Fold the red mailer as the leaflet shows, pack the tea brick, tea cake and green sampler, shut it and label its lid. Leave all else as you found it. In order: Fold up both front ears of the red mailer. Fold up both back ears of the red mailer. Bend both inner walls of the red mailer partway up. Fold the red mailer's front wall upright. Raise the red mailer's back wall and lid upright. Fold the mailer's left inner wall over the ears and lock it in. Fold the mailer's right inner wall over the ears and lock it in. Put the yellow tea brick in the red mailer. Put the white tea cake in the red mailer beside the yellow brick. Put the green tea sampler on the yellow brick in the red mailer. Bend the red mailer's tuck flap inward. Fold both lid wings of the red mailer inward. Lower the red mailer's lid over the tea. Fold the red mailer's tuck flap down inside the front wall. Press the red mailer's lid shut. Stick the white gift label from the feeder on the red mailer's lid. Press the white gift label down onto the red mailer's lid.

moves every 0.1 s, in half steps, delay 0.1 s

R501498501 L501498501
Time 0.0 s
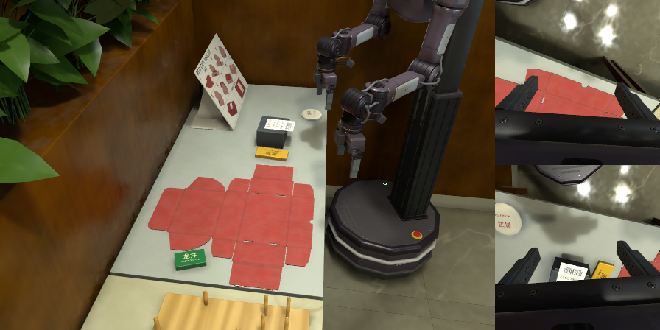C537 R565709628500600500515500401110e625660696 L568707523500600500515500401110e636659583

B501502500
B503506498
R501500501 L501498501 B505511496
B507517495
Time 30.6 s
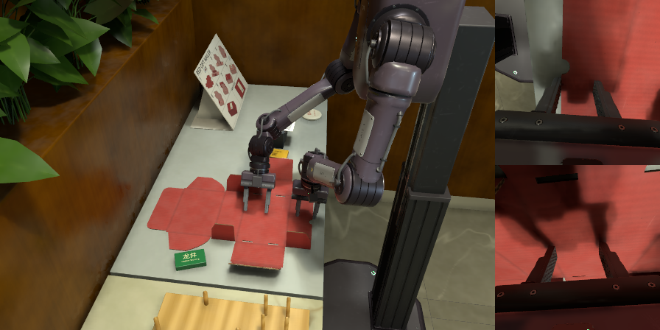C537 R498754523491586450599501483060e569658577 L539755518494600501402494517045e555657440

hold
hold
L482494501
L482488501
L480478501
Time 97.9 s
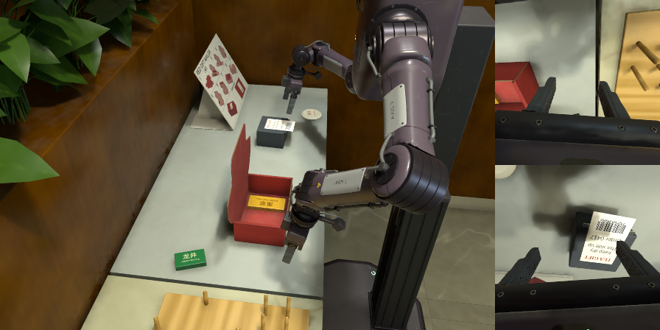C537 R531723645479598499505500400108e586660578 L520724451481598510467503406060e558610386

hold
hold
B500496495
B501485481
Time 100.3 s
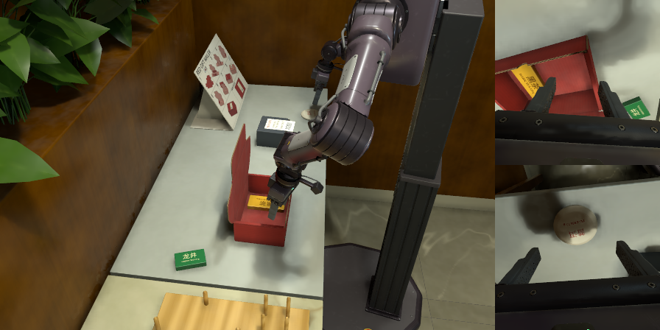C537 R565737678480598502484499401108e613659605 L514724492483598514448503415060e537610420

R491580500
R493558499
R496536500
R498516501
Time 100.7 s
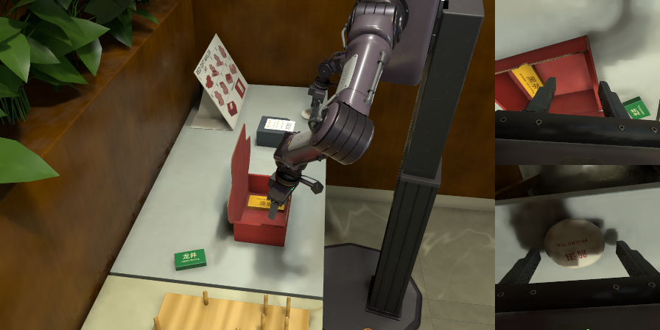C537 R563753678480598503484500401108e612658610 L513724492483598514448503415060e537610420

hold
hold
R501500497500500500471
hold
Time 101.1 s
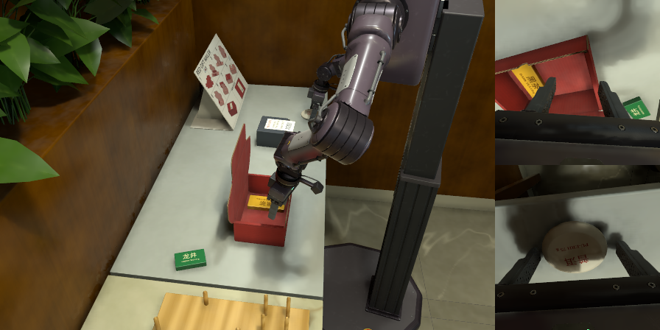C537 R562754678480598504484500401108e612658610 L514724492483598514448503415060e537610420

hold
hold
hold
hold
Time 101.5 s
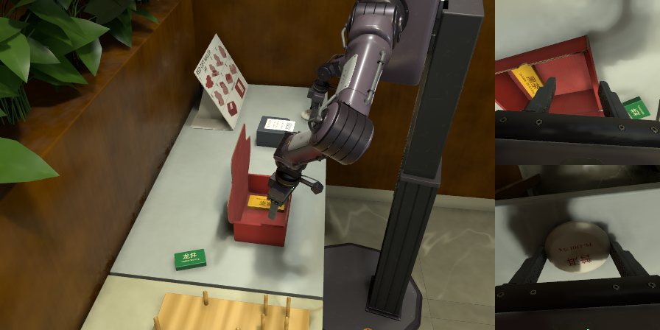C537 R562754678480598504484500401089e612658610 L513724492483598514448503415060e537610420

hold
hold
R502474499
R502446499
R501430502
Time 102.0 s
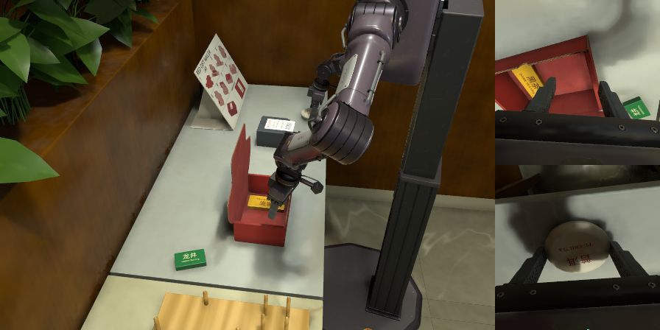C537 R562749678480598504483500401089e613658608 L513724492483598514448503415060e537610420

R500426496e491506473
R495436485500502500500
R488452468500504500500
R480460441498506501500
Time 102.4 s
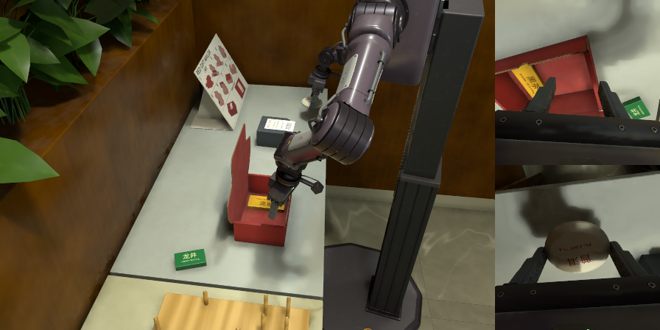C537 R561735675480598504482501402089e612659600 L514724492483598514448503415060e537610420

R469462415498506501500
R460466393500504500500
R452470376500504500500
R449474365501506502500
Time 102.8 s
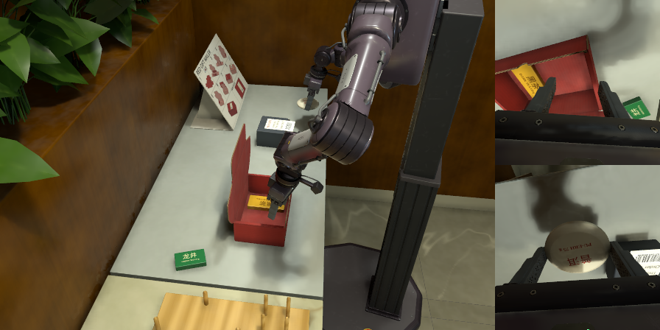C537 R552727652480598505478500403089e615659583 L513724491483598514448503415060e537610420

R447478361501506502500
R448484363499504503500
R449490369498504501500
R452494376498504501500
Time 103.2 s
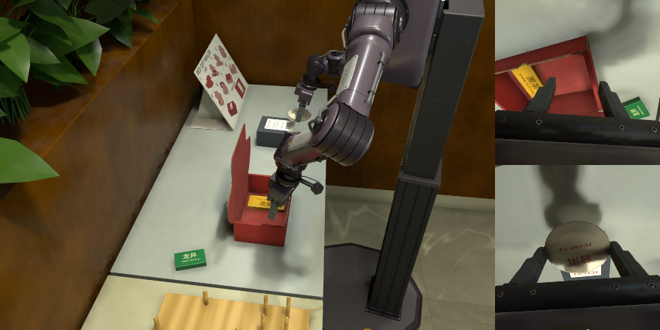C537 R540723622480598507473501404089e632654582 L514724491483598514448503415060e537610420

R456498384499504503500
R457500387499506503500
R460500388498506501500
R460502388498504501500
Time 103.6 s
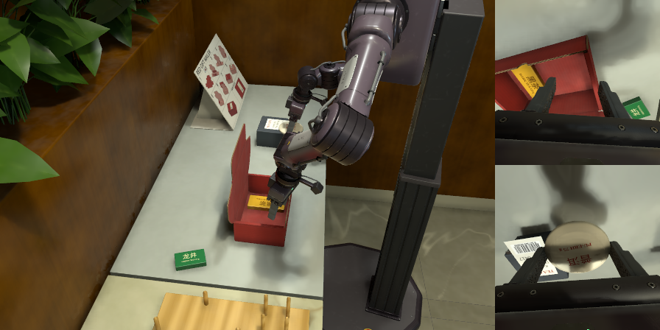C537 R530723596479598507469501405089e631655598 L513724491483598514448503415060e537610420

R460502388498504501500
R461504390500504500500
R460506388500504500500
R460508388498506501500
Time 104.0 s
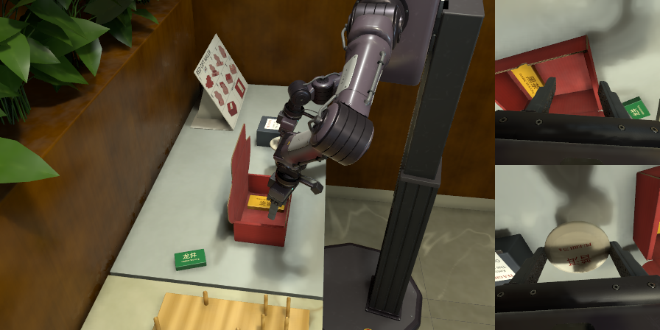C537 R521725572480598509465501406089e612659604 L513724491483598514448503415060e537610420

R462508392498506501500
R470506412
R479504439498502501500
R491502469
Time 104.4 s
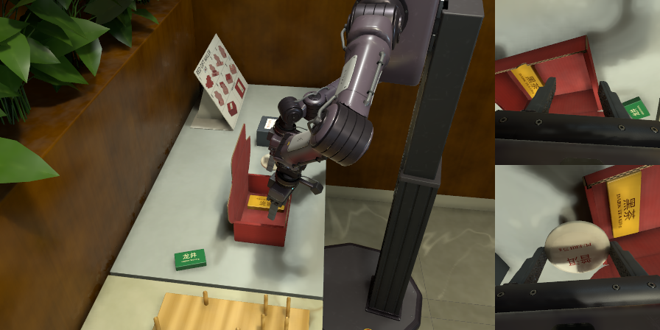C537 R513727552480598509462501408089e598660596 L513724491483598514448503415060e537610420

hold
R503498501
hold
B500501501
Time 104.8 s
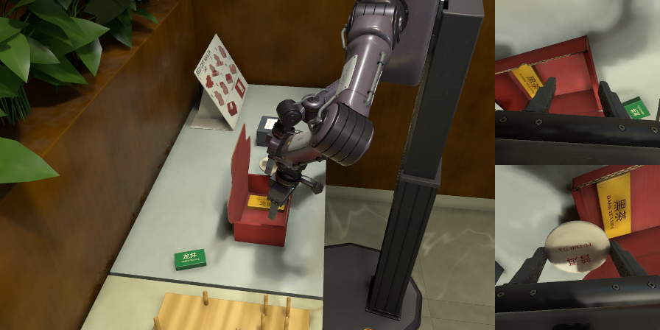C537 R513727551479598508462500408089e597660596 L514724491483598514448503415060e537610420

B499507510
B498520526
B496532542
R500498489503500501500 B495540551
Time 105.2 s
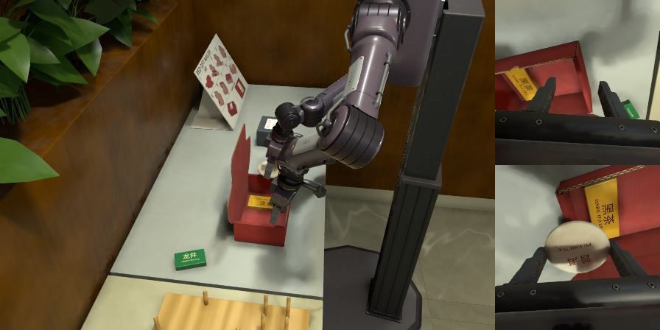C537 R510727539479598506469499405089e591660588 L515723479482598512455502411060e543610408

B495540553
B496535546
R505498509 B497524532
B498511514
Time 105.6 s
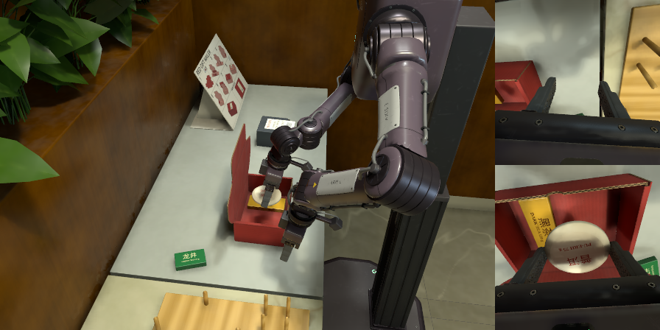C537 R507727508478597505482501402089e580660571 L520724450481598511467504406060e558610386

hold
hold
hold
hold
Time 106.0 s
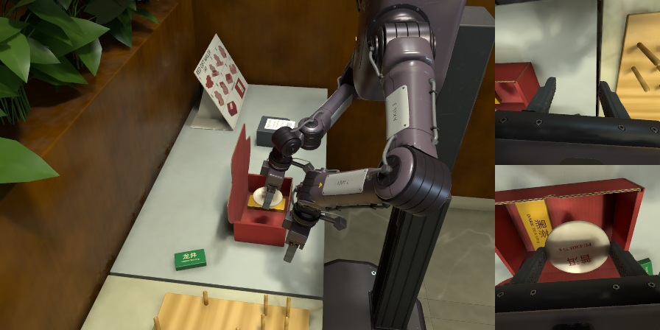C537 R507727510478597504482500402089e580660571 L520723452481598510467503405060e558610386

hold
hold
hold
hold
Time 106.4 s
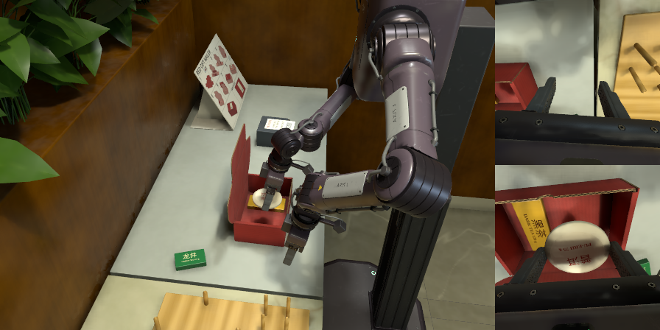C537 R507727509478597504482500402089e580660571 L520724450481598510468503405060e558610386

hold
R494524500
R484552496500500498500
R484574496
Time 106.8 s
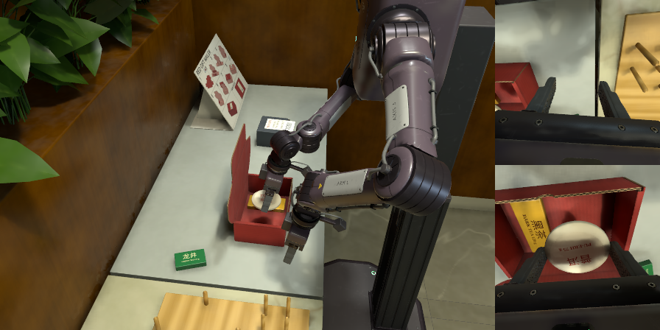C537 R505733509479598504482500402089e580660567 L520724451481598510468503405060e558610386

R487584499500500498500
R493580504
R497566505
R501544504
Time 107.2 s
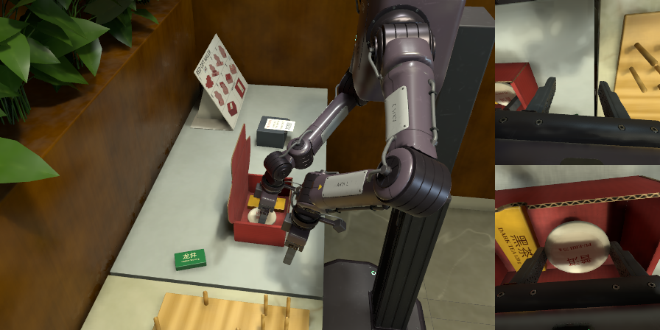C537 R503751509480598504482501402089e577659559 L520724451481598510468503405060e558610386

R502520501
R502506501
hold
hold
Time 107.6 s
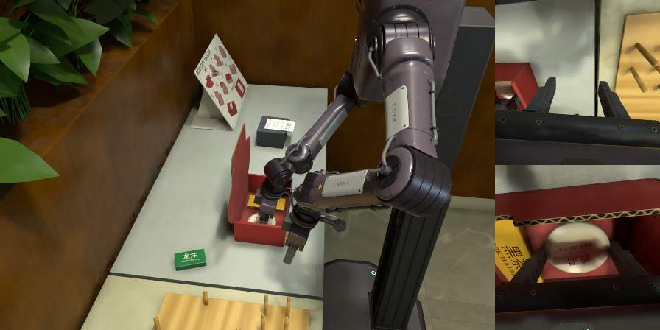C537 R503753509480598504482500402089e576659558 L520724451481598510468503405060e558610386

hold
R502498500500500500512
hold
hold
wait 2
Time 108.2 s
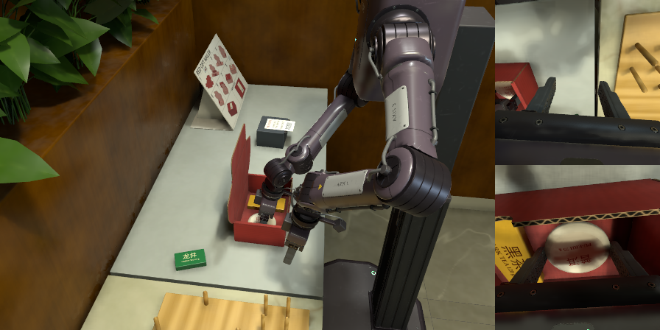C537 R503753508480598504482500402098e576659557 L520724451481598510468503405060e558610386

hold
R500490502 L485498498500498500507
R500472502 L455500495500496500500
R503454503 L424502492500492498518
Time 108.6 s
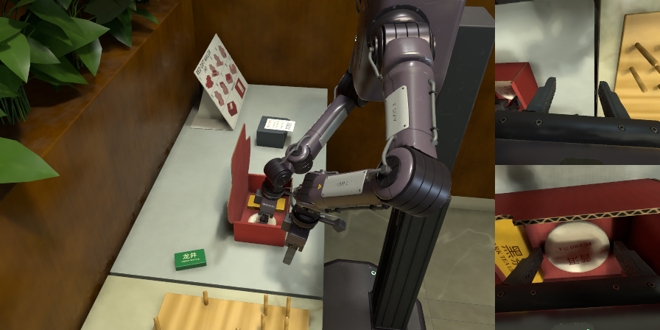C537 R503752508479598504482500402101e577659558 L517724450481598510468503405060e558611386

R505438503500500502500 L398504488497488497500
R507428502 L384504490497486497515
R514424505501500504500 L383506492499482496500
R520432507501500504497 L382512499499476496509
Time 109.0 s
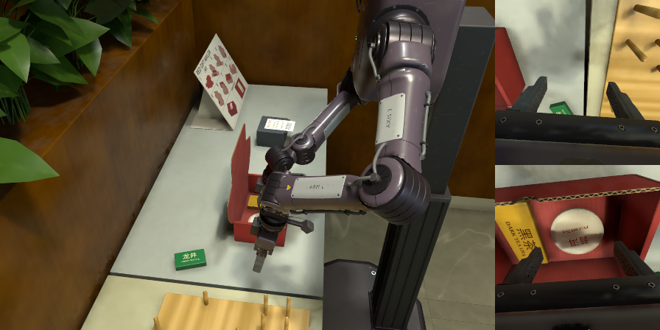C537 R504737509478598504482500402101e580660566 L494725448482598507478503403088e551623394

R526452506500498502500 L382516505499470494500
R528470512500496502500 L384520513499468494507
R528482520500494500500 L392522523499468494500
R530488530498494500500 L403524534497472497500
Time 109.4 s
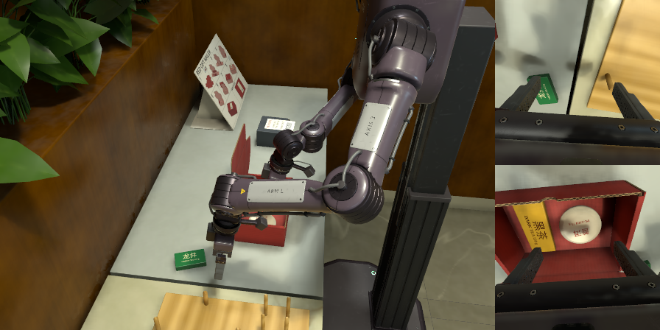C537 R509728510476597504485500401098e583660574 L468730449486599503501503400104e536636412

R531490542498494500490 L415522546495476497500
R534490555500492498485 L432518548496480499500
R535490565500492498500 L451514543496486501500
R537492575500494500495 L474510527496492501503
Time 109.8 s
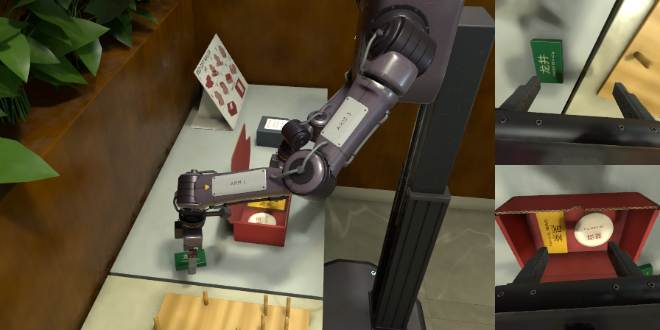C537 R516726521477597501490499400083e593658583 L450735459488599499518501402104e522638431

R537494583500494500500 L492502510
R540494593498492500495 L500498500
R542496603498492500500
R543496613500494500494e602460489
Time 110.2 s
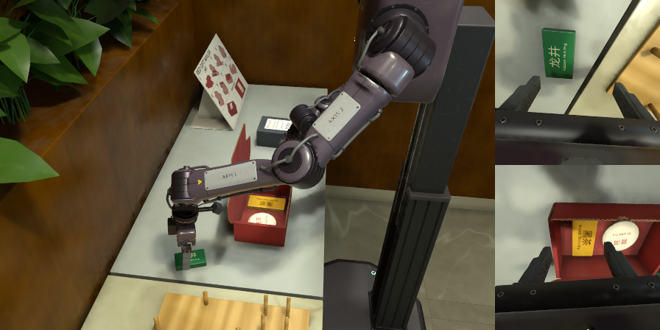C537 R524724540477597499496498400073e615652588 L447736462488599498520500402107e521638434

R541496622500494500500e596460462 Le493494504
R541498632500494500495e582466432
R547500639500494498500e554478419
R547500629500494498500e520494431
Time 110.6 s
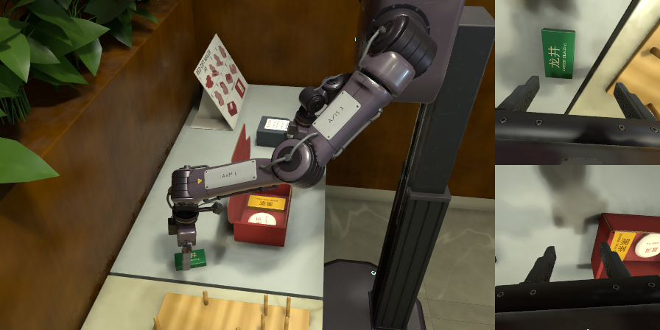C537 R533724567477597497501497400062e632644575 L447736462488599497520500402107e520637434

R538500604e500504459
R526500570502496500500e492508484
R510498533e493506496
R502498508500500500497e494504501
